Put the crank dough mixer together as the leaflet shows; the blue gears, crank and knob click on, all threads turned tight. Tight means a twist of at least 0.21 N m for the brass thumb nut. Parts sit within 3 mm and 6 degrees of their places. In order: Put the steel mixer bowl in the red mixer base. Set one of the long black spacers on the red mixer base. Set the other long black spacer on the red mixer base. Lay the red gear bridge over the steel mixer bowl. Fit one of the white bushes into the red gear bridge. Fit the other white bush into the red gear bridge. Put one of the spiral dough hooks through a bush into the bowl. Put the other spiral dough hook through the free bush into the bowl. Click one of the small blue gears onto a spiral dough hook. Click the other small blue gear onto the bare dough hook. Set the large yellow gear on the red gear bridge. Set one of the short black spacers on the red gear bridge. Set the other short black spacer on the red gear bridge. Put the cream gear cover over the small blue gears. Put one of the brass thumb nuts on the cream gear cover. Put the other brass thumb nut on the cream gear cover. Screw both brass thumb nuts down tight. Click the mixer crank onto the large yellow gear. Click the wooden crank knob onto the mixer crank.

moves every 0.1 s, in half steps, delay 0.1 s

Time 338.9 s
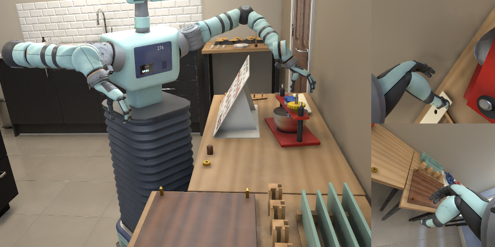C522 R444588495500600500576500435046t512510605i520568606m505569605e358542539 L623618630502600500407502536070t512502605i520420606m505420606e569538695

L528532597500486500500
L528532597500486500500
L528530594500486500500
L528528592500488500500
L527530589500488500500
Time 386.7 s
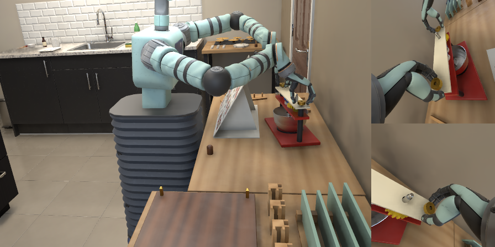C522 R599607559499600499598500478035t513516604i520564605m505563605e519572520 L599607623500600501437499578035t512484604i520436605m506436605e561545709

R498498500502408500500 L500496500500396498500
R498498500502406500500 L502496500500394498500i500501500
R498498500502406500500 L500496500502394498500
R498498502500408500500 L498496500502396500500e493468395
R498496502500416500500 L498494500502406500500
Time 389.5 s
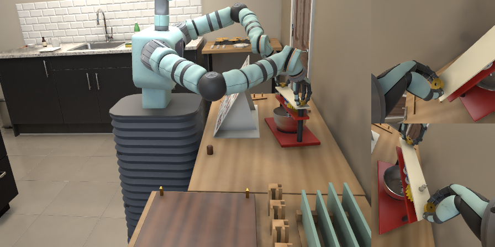C522 R599607559500600500584500554021t513522604i520555606m505557606e515575517 L599607623500600501400499501021t513478604i520443605m505445605e561534689

R498496500500594500500t500508498i499495498m500493498 L498496502498604500500t500491498i499507498e498534580
R498496500500594498500 L498496500500606500500t500493498
R496496501500594498500 L496498501500604500500
R496496499500592500500 L496496501498600502500e502568530
R496496501500594500500 L496496501498602502500
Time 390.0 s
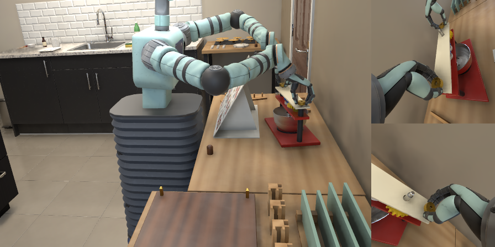C522 R600607559500600500595500469020t513523604i520555605m506557605e517570518 L599607623501600502446499584020t513476604i520443605m505445605e561543709

R496496501500594500500 L494496501498604502500
R496494499500586500500 L494496501498596502500
R494494499498574500500t499507498i499496499m499495498 L492496502498584502500
R494494501498552500500t499506499i499497500m499496499 L492496502498560502500
R494494501500532498500t498507498 L492496502498536502500
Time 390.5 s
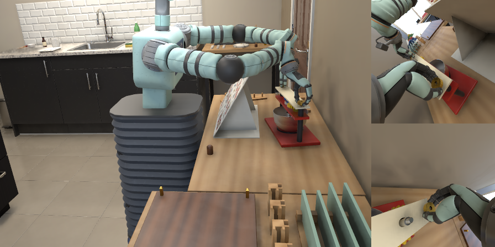C522 R600607559499600500547500412020t514522604i520555605m505556605e530565530 L600607623501600500528500596020t513476604i520442605m505445605e563560703

R494494501500516498500t499509498 L493496504500518500500
R494494501500506500500i499496499m500495498 L493496504
Rt499511498i499494499m500493498
L493496504500500502500
R495494503 L495496503500500500500
hold
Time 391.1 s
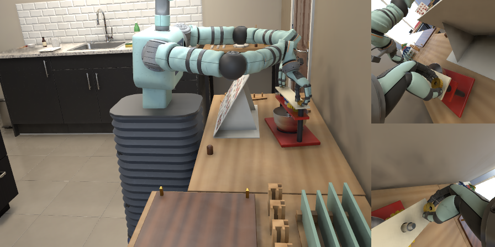C522 R600607559500600500537500407020t513522604i520555606m505556606e532563533 L600607623501600500540500592020t512476604i520443605m505445605e563562699

hold
hold
R496496503500500500500 L496496503500500500500
Rt498510497
hold
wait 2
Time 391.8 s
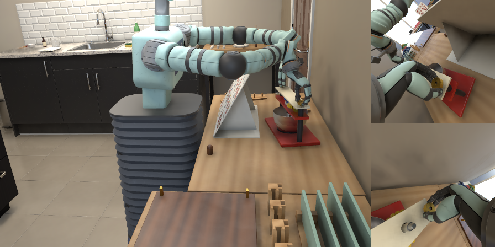C522 R600607559500600499537499407020t513523605i520555606m505556606e533563534 L600607623502600499540500592020t513476604i520443605m506445605e563562699

R494496501500494500500t499505499i500497499m500497499 L493496504500494502500t501497499i499504499m500503499
R494496501502486500500t501500500i500501500m500500501 L493496504501486504500t499500500i500501500m500501500
R494496501502474500500t500499500m500501500 L493496504501470504500t500501500i500499500m500499500
R494496501500458500500t499499500i500502500m500502500 L493496504503452504500t501502500i500498500m500498500
R494498501500436500500t499498500i500502500m500503499 L495496503502428502500t501502500i500497500m500498500
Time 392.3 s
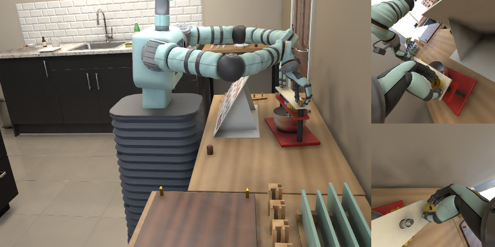C522 R600607559500600500550500413023t514521605i520556606m505557606e531564531 L599607623501600500524500597023t511478604i520442605m506443605e563561702

R496498501502420500500t499497500i500502500m500503500 L496498503500410500500t501503500i500497500m500498500
R498496500502412500500t499493499i499508499m500506499 L496498501498402500500t500505500i500495500m500495499
R498496500500410500500t500495500 L496498501498398502500t500505501i500496500m500495499
R498498500500410500500t500497500 L496496501500398500500i500498500m500496500
R498498500502410500500i500501500m500501500 L498496500500400500500m500499500e502450461
